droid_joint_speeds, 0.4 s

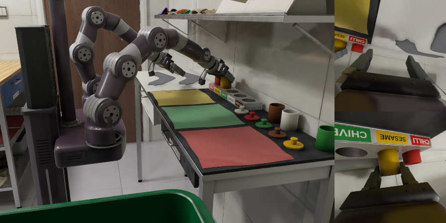R joints -24 29 17 68 -2 11 1, 665 85 927, 76 34 -56, -41 91 -1, 51. L joints 13 -19 31 116 -11 -3 11, 483 282 934, 80 17 -58, -21 98 0, 94. Torso joints 482. Base. Camera 1 -1149 1208, 27 91 -31, 96 -29 0

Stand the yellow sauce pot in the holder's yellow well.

[0.00, 0.01, 0.03, 0.02, -0.01, -0.06, 0.01, 0.52, 0.00, 0.00, 0.00, 0.00, 0.00, 0.00, 0.00, 0.00, 0.000, 0.000, 0.000, 0.000]
